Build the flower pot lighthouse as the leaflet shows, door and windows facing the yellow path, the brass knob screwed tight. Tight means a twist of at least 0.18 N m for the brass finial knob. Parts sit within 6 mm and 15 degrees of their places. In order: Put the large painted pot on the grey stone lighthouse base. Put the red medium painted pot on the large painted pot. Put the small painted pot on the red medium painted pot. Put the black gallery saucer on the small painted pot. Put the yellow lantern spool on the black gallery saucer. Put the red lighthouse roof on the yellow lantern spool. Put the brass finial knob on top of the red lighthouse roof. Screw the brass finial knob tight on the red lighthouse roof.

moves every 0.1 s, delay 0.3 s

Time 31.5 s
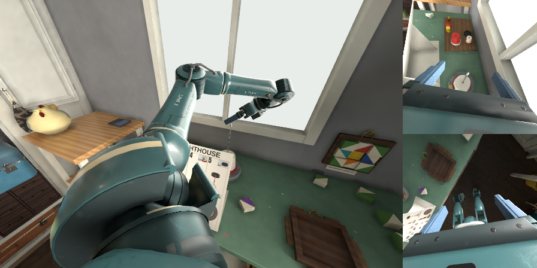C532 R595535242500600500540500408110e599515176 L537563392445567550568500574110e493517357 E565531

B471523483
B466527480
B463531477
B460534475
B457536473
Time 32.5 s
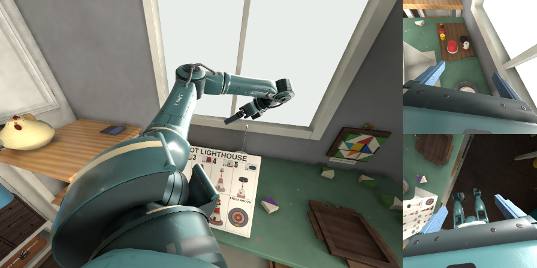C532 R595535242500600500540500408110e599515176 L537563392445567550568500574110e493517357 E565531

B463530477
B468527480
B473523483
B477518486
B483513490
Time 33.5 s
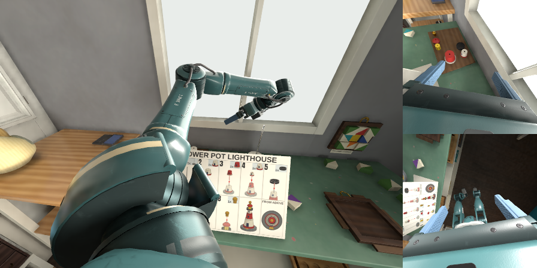C532 R595535242500600500540500408110e600515176 L537563392446567550568500574110e494517357 E565531

hold
hold
hold
L491510501500496500500
L481521503500492500494
L471533504500488500500e486514506
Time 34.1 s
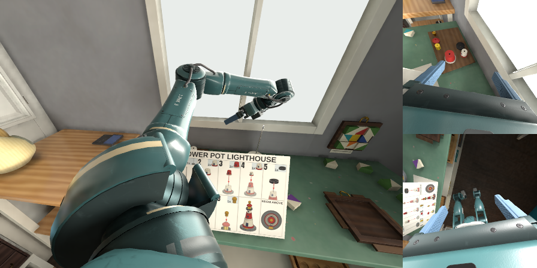C532 R595535242500600500540500408110e599515176 L537563392445567550568500574110e493517357 E565531

L465539505500485500492e484516506
L462542505500484500500e483519506
L462542504500484500497e483519505
L462543504500484500500
L463543504500484500496e482523503
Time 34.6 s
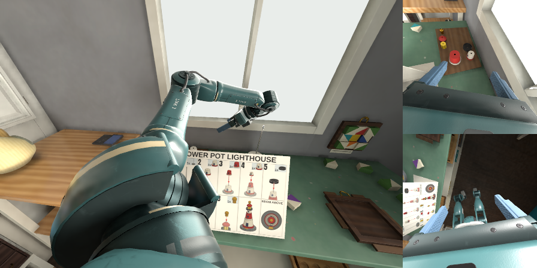C532 R595535242500600500540500408110e599515176 L523578394436567539552500585100e486525360 E565531

L463543505500484500500e485525503
L463542505500484500497e487523502
L463542504500484499500e488519501
L464542503500485499500e490518501
L471535503500488500500e496514500
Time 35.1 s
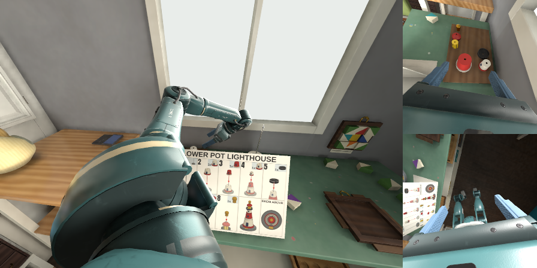C532 R595535242500600500540500408110e599514176 L503601396428567518524500597090e478537362 E565531

L478526502500491500500e499510499
L489513501500495499500e499504500
L497504500500498499497e500502500
L500500500500500500500
hold
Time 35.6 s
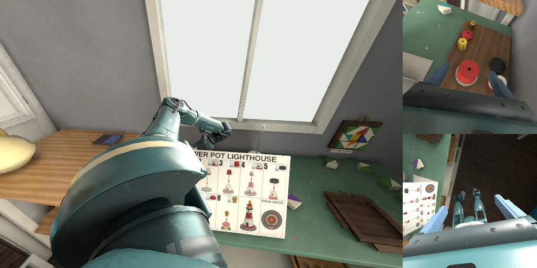C532 R595535242500600500540500408110e599514176 L487619398425567501501500600090e475543362 E565531

hold
hold
L495508501
L489516501
L488522501e499510499
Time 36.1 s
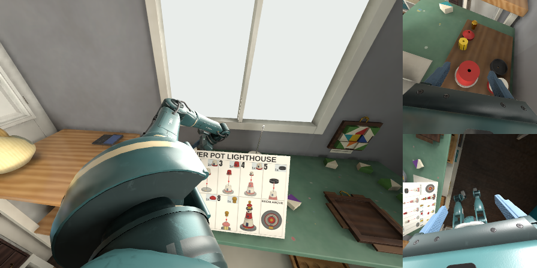C532 R595535242500600500540500408110e599514176 L487619398426567500500500600087e475543362 E565531

L491524500
L495522500
L498517500
L500509500
hold
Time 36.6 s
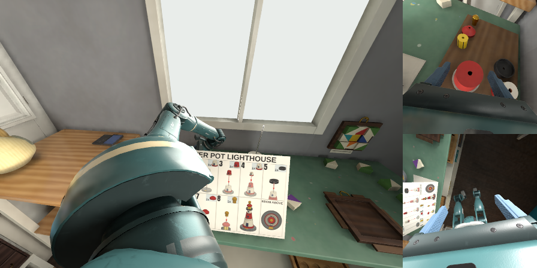C532 R595535242500600500540500408110e599515176 L482630399425567500500500600087e477548361 E565531

L500500500
L500500500499500500495
hold
L500500500500500500495
hold
L500500500500500500495
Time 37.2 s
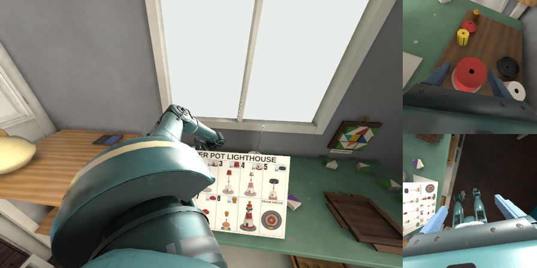C532 R595535242500600500540500408110e599515176 L482632399425567500500500600082e478549361 E565531

hold
L500500500500500500495
hold
L500500500500500500495
hold
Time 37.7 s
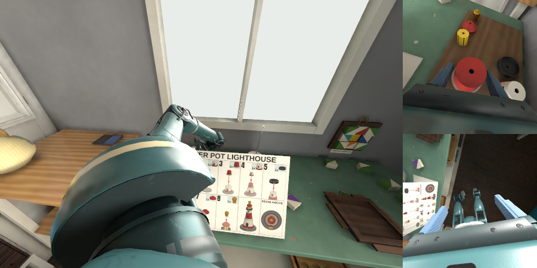C532 R595535242500600500540500408110e599515176 L482632399425567500500500600070e478549361 E565531

L500500500500500500495
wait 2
L500489502500505500500
L501478504500511500500
L502471506500515499500
L504470508500518500500
L506472510500519501500
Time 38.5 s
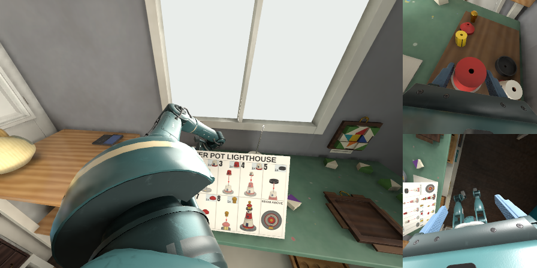C532 R595535242500600500540500408110e599515176 L482628399426567506508500600070e474547361 E565531

L507473511501520501500
L507475511501519500500
L508475512500519500500
L508475512500519500500
L509475511500519500500
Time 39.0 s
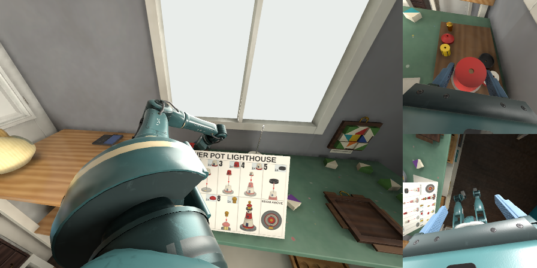C532 R595535242500600500540500408110e599515176 L486613404433567532543500590070e461543359 E565531

L509475511500519500500
L509475511500520501500
L509475511500520501500
L509475510500519500500
L509475510500519500500
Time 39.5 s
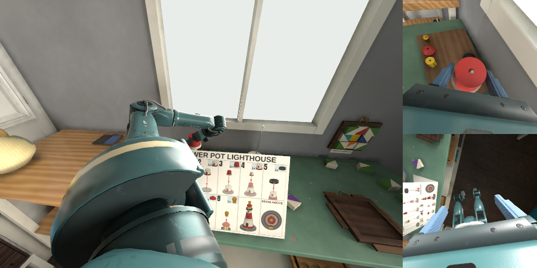C532 R595535242500600500540500408110e599515176 L491600410449567554572500569070e451544356 E565531

L510476510501519500500
L510476510501520500500e484508490
L510476509500520500500
L510476508500519500500
L511477507500519500500
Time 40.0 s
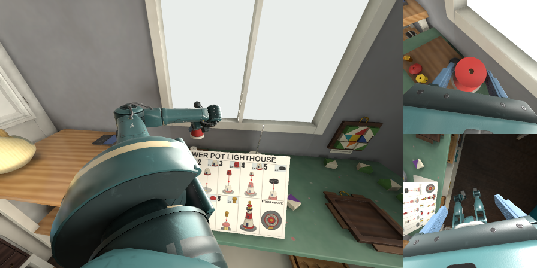C532 R595535242500600500540500408110e599515176 L496586416472567569593500538070e442546351 E565531

L513478506500520500500
L513479505500520500500
L514480503500520500500
L514482501500519500500
L515483500500519500500
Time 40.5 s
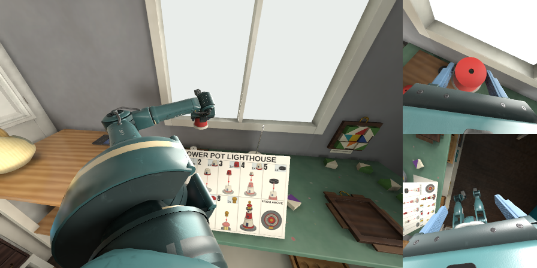C532 R595535242500600500540500408110e599515176 L503574419498567574600500502070e437548348 E565531

L515484499500520500500e497505497
L516485497500520500500e500506499
L517486496500519500500
L518488494500520500500
L519489493500520499500
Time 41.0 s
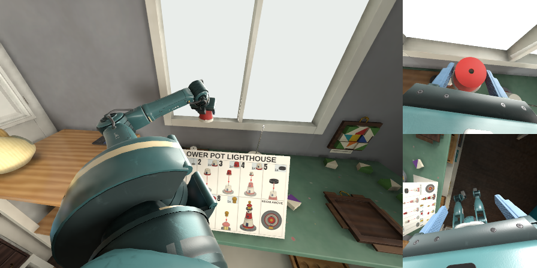C532 R595535242500600500540500408110e599515176 L511565419525567570594500466070e435550346 E565531

L519490492500519499500
L520490490500520500500
L520492488500520500500
L520493487500520500500
L520495486500520500500
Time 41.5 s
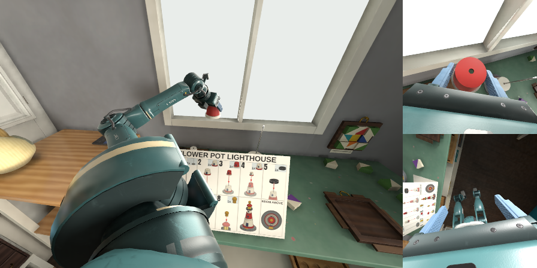C532 R595535242500600500540500408110e599515176 L520560415547567558578500437070e435550346 E565531

L521496484500520500500
L522497483500519500500
L523498482500519500500
L523500481500520500500
L522500481500520500500
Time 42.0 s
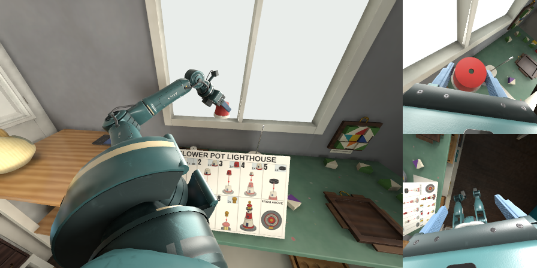C532 R595535242500600500540500408110e599515176 L532556407566567535546500411070e439548349 E565531

L522500480500520500500
L522500480500520500500
L522500480500519500500
L521499480500519500500
L521499480500519500500
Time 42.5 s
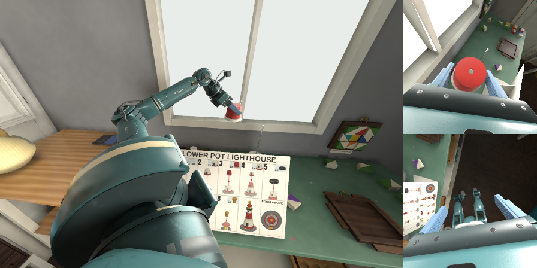C532 R595535242500600500540500408110e599515176 L543556397573567511514500401070e444545352 E565531

L521500480499519500500
L518500483499517500500
L513500487500513500500
L507500492500508500500
hold
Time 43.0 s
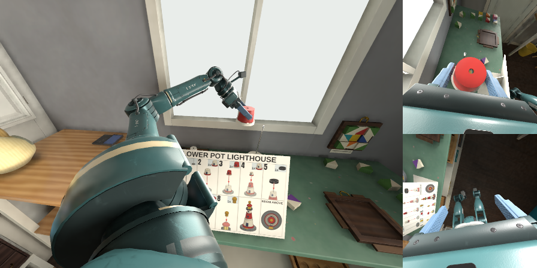C532 R595535242500600500540500408110e599515176 L555556386572567482476500403070e455540357 E565531

hold
hold
L508500502500501500500
L518500503500503500500
L531501505500506500500e531485506
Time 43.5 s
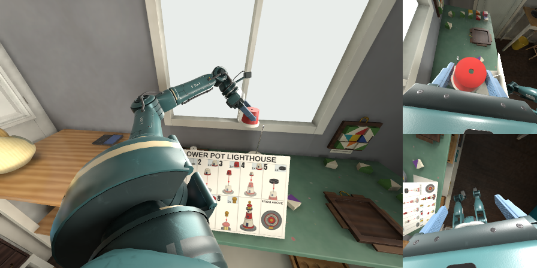C532 R595535242500600500540500408110e599515176 L557556384571567477469500405070e457539358 E565531

L539503507500507499500
L535511507501506499500
L526524505500505500500
L514532503
L505534501
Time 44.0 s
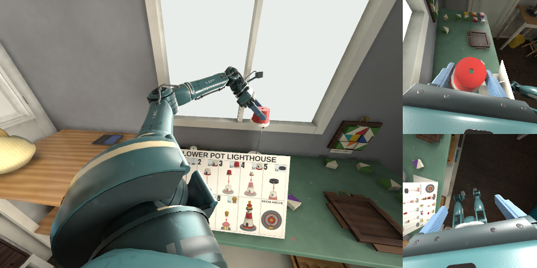C532 R595535242500600500540500408110e599515176 L571557386568567471461500408070e470534361 E565531

L500527500
L499518500
L499509500
hold
hold
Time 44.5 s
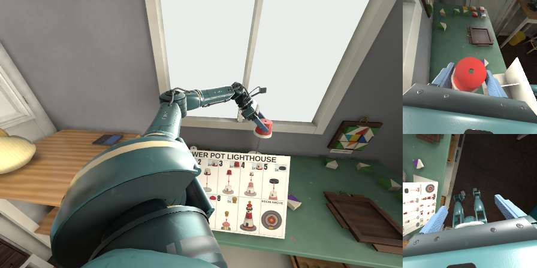C532 R595535242500600500540500408110e599515176 L576574387567567469458500409070e478537362 E565531

hold
L499500500
L499502501
L499504501
L500506500
L500516500
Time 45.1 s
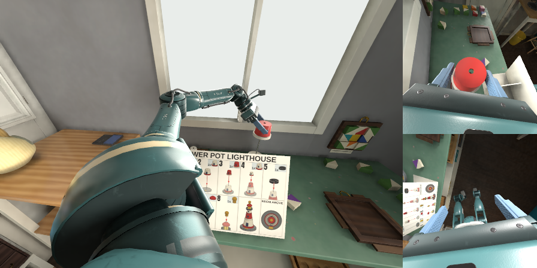C532 R595535242500600500540500408110e599515176 L576575387567567469458500409070e478537362 E565531

L500526500
L500533500
L500534500
L500535500
L500535500e505508500
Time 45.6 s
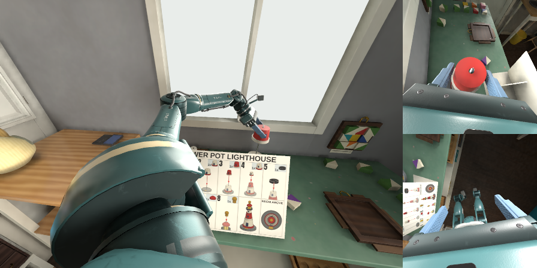C532 R595535242500600500540500408110e599515176 L576583387567567469458500409070e478540362 E565531

L500535500e507508500
L500532500e508510500
L500521500500500499500e505507500
L500509500
L500503500
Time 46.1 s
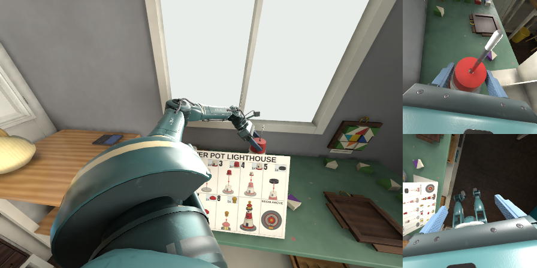C532 R595535242500600500540500408110e599514176 L576602387567567469458500409070e482545362 E565531

L500503500500500501518
hold
hold
hold
hold
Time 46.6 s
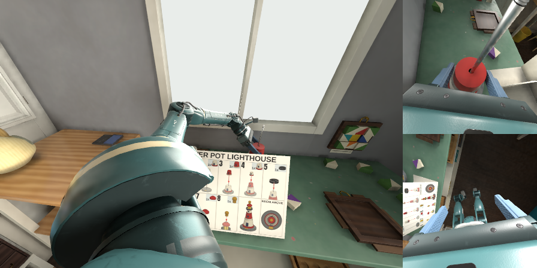C532 R595535242500600500540500408110e599515176 L576607388567567469458500409078e483546362 E565531

hold
L495494502
L490487505
L482476508
L475470511500499500500
L466477515501496502500
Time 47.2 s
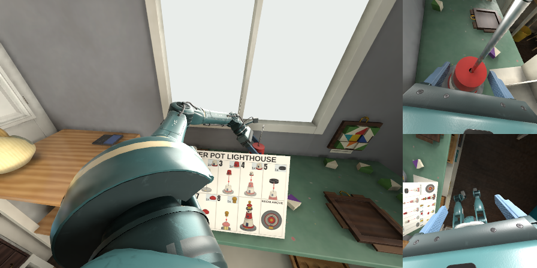C532 R595535242500600500540500408110e599515176 L574606388567567469458500409088e481545362 E565531

L460489518502491503496
L455504520502487505500
L452515521501484506495
L451520522501482507500
L451521522501481507500
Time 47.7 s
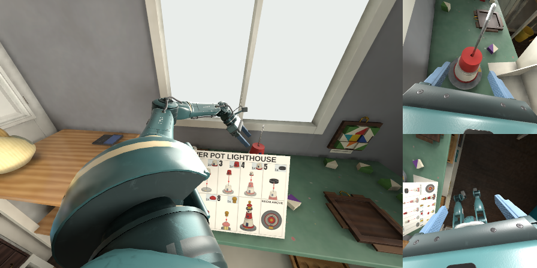C532 R595535242500600500540500408110e599515176 L560595395568569475464501407087e468542361 E565531

L451521520501482507500
L450521520500482507495
L450521521499482507500
L451520520499482507500
L450520520499482507500
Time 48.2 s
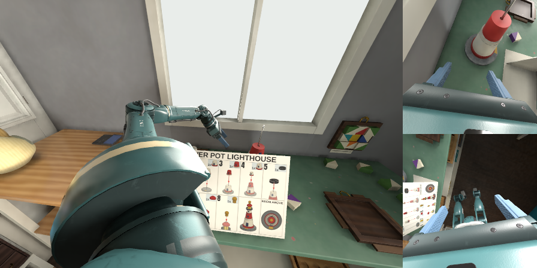C532 R595535242500600500540500408110e599515176 L531606407562578500500500400078e447543354 E565531

Re500500499 L449520520498482507496e489502493
L449521520498482507500
L453520518498483507500
L461516514498486506500
L476509509498491503500
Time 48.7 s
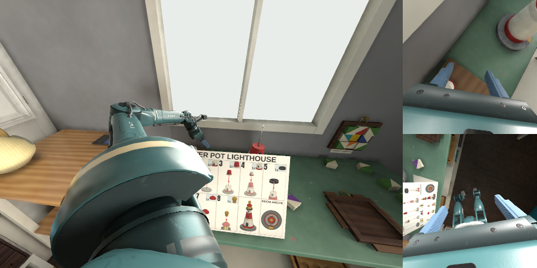C532 R595535242500600500540500408110e599514176 L504617419549585517533499406073e440543350 E565531

L488505505
L497502501500499501500
L500500500
hold
L500501500
